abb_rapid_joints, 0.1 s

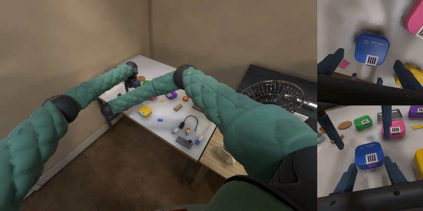R joints 75 12 -114 79 -154 100 130, 890 -62 814, 61 -66 -44, -73 -68 0, 56. L joints 70 0 -84 46 71 -86 -1, 946 -111 829, -6 7 -100, -73 -68 0, 104. Torso joints 765. Camera 144 -28 1525, 65 -23 -73, -33 -94 0
T_ROB_R: MoveAbsJ [75.2,12.3,-114.2,78.5,-153.6,99.9,129.7], vmax, fine, tool0;
T_ROB_R: g_MoveTo 56.5;
T_ROB_L: MoveAbsJ [70.5,0.2,-83.6,46.3,70.8,-85.5,-0.7], vmax, fine, tool0;
T_ROB_L: g_MoveTo 104.0;
Set_torso [765.5];

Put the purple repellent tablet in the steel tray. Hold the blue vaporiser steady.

T_ROB_R: MoveAbsJ [75.0,12.2,-114.2,78.3,-153.6,99.7,129.7], vmax, fine, tool0;
T_ROB_R: g_MoveTo 40.4;
T_ROB_L: MoveAbsJ [70.5,0.2,-83.6,46.2,70.8,-85.5,-0.8], vmax, fine, tool0;
